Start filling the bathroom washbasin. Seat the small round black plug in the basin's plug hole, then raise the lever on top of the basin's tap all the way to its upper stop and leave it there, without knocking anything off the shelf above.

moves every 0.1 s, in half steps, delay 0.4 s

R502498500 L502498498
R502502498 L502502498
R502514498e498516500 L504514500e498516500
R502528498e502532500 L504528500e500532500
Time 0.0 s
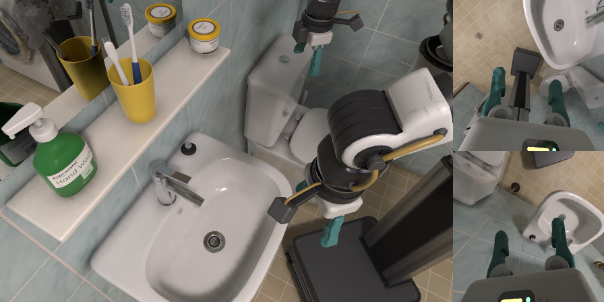C554 R551620408500600500527500404072e603509397 L538609306500600500472500596072e607520307

R502540500e500544500 L502542498e500544500
R502550500e494546500 L502550498e496546500
R504554500e490548501 L502554500e494548500
R504546498e496544500 L502548500e498546500
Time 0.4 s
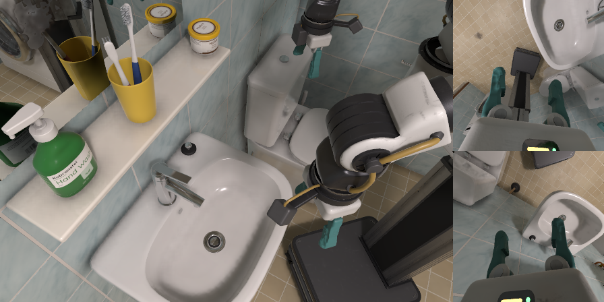C554 R551622408500600500527500404072e602510397 L538612306500600500473500596072e607521307

R502540498e500542500 L504540498e500542500
R502538498e502542500 L504536498e502542500
R504540500e500544500 L504538500e500544500
R504542500e498544500 L502544500e498546500
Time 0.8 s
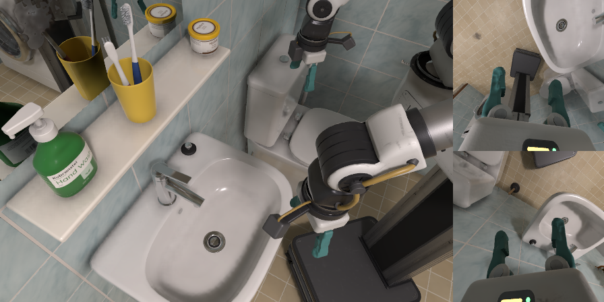C554 R551633408500600500527500404072e601520397 L537623306500600500473500596072e606530307

R502542500e498542500 L502544498e498544500
R502540498e500542500 L502540498e500542500
R502532498e506540498 L502532500e504540500
R502520498e510532499 L504520500e504532500
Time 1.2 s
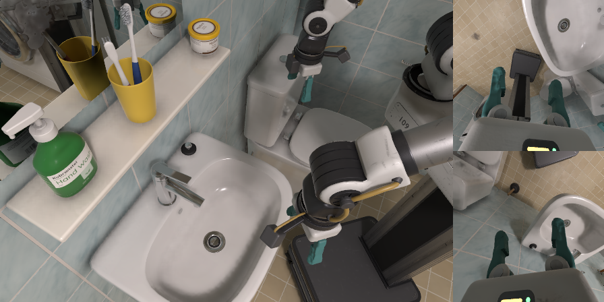C554 R552642408500600500527500404072e602529397 L538631306500600500473500596072e607539307

R502506500
hold
hold
hold
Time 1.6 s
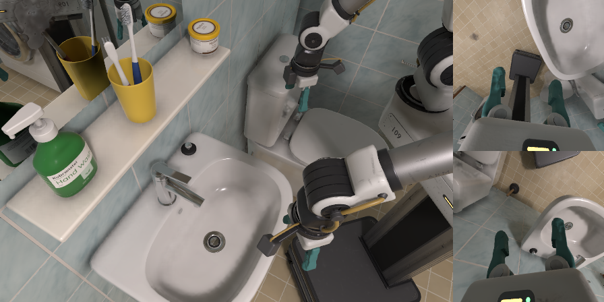C554 R551650408500600500527500404072e602538397 L538639306500600500472500596072e607548307

hold
R477508492499506508470
R447518488501514516500
R421526484500520522500
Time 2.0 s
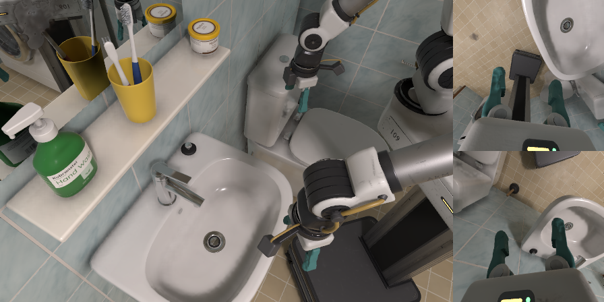C554 R551650408500600500527500404072e603540397 L538640306500600500473500596072e607550307

R407530481500522526500
R403532479500524528500
R401532479500524530500
R399532478500524530500
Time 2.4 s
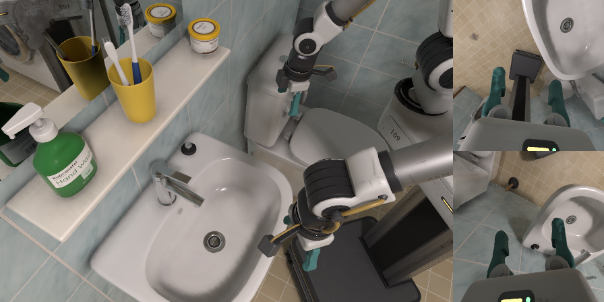C554 R544653406493600500521502402072e599541397 L538640306500600500473500596072e607550307

R401530479500526530500
R407530483500526532500
R415528484500524532500
R429526489500524530500
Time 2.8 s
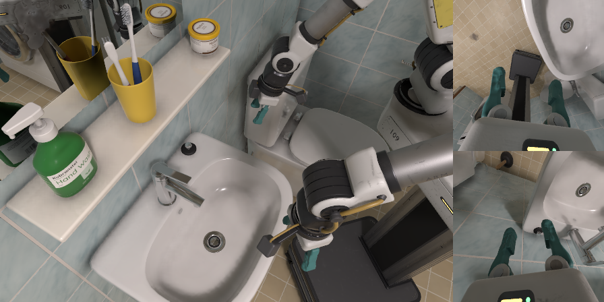C554 R523660402475597503504504400042e586547395 L538640306500600500473500596072e607550307

R436526491500524528500
R432536493500516520500
R426548494
R434550499
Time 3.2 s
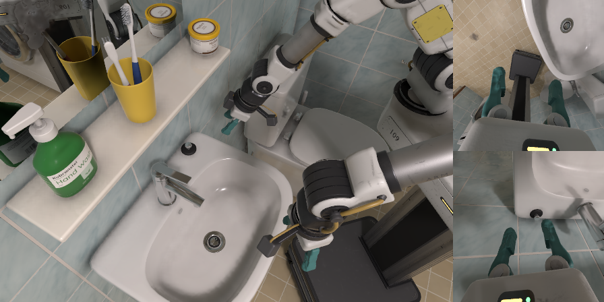C554 R504667399457590509485502401042e575557388 L538640306500600500473500596072e607550307

R448546504
R464536505
R478526504
R492512501
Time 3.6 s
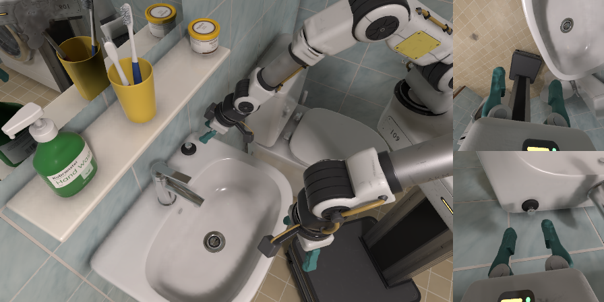C554 R489676398449585513476500403042e566569382 L538640305500600500473500596072e607550307

R498502500
hold
R502498500
hold
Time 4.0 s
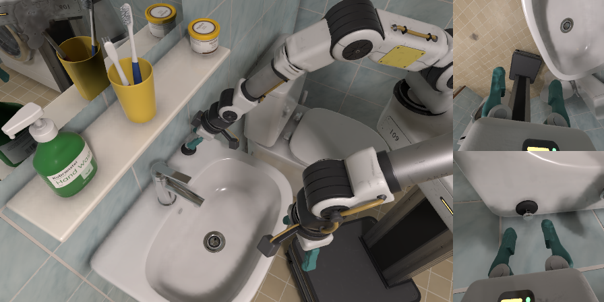C554 R482683399449585513476500403042e561580383 L538640306500600500473500596072e607550307

hold
hold
R504494498
hold
